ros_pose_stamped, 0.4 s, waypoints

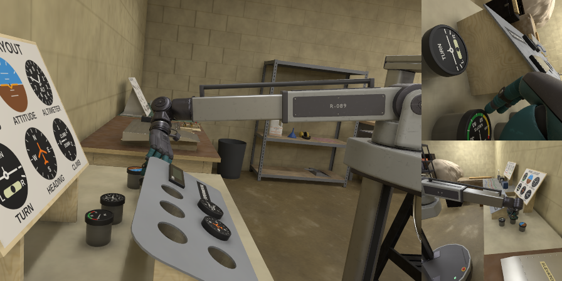R 705 -303 75, 47 7 -88, -13 99 1, 69, tips 15 2 122, 24 79 123, 6 93 123, -8 31 78, -18 32 70. Base. Camera 1009 572 368, -48 -86 -18, -88 47 11
pose: {position: {x: 0.7053, y: -0.3033, z: 0.0753}, orientation: {x: -0.061, y: 0.968, z: 0.021, w: 0.243}}
gripper: {position: 0.0688}
thumb: {thumb_x: 0.0151, thumb_y: 0.0024, thumb_z: 0.1221}
index: {index_x: 0.0237, index_y: 0.0795, index_z: 0.1234}
middle: {middle_x: 0.0060, middle_y: 0.0929, middle_z: 0.1230}
ring: {ring_x: -0.0084, ring_y: 0.0311, ring_z: 0.0783}
little: {little_x: -0.0182, little_y: 0.0322, little_z: 0.0702}
base: {forward: 0.0000, left: 0.0000, turn_left: 0.000}

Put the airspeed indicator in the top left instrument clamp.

pose: {position: {x: 0.7048, y: -0.3035, z: 0.0613}, orientation: {x: -0.061, y: 0.968, z: 0.020, w: 0.243}}
gripper: {position: 0.0592}
thumb: {thumb_x: 0.0152, thumb_y: 0.0072, thumb_z: 0.1221}
index: {index_x: 0.0237, index_y: 0.0851, index_z: 0.1234}
middle: {middle_x: 0.0065, middle_y: 0.0807, middle_z: 0.1230}
ring: {ring_x: -0.0084, ring_y: 0.0311, ring_z: 0.0772}
little: {little_x: -0.0180, little_y: 0.0324, little_z: 0.0702}
base: {forward: 0.0000, left: -0.0001, turn_left: 0.000}
